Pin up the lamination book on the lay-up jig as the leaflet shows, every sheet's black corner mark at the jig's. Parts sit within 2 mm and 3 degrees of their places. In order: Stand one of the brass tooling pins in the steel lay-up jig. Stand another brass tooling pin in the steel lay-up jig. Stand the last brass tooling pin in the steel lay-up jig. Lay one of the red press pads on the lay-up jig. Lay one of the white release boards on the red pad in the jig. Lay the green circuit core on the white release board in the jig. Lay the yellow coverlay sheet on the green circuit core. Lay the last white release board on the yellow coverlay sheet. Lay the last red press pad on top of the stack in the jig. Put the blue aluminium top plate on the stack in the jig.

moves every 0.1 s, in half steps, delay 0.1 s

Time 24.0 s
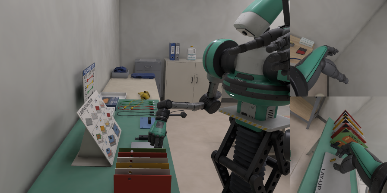C515 R524640516489599495477492403027t515526624i523568625m506568625r490540566l479539560e600604589 L555512371407528477478508597096t515512623i521394624m504394625r487393622l472396602e620583412

R491486566e510484531
R491498568e512484531
R491502566502500502500
R489504566
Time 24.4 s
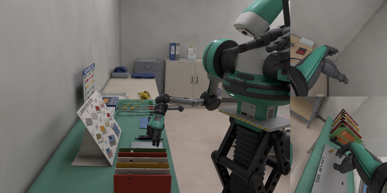C515 R522637530489599495477492403027t515526624i523568625m506568625r490540566l479539560e602601594 L555512371407528477479508597096t515512623i521394624m504394625r487393622l472396602e620583412

R491504566
R491504568
R491506568502500502500
R491506566
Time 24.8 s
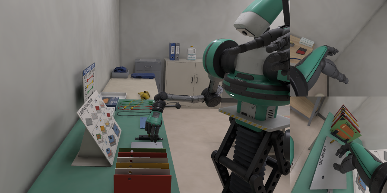C515 R520638545488599496478493403027t515526624i523568625m506568625r490540566l479539560e605596601 L555512371407528477479508597096t515512623i521394624m504394625r487393622l472396602e620583412

R491504566
R491504566500500502500
R491504566e507492509
R491506566502500502500
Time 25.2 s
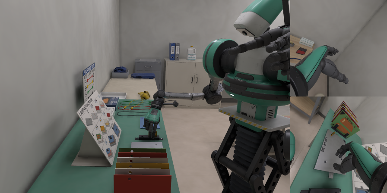C515 R518639557487599496478493403027t515526624i523568625m506568625r490540566l479539560e606594604 L555512371407528477479508597096t515512623i521394624m504394625r487393622l472396602e620583412

R491504566
R489504568
R491504568
R493506564502500502500
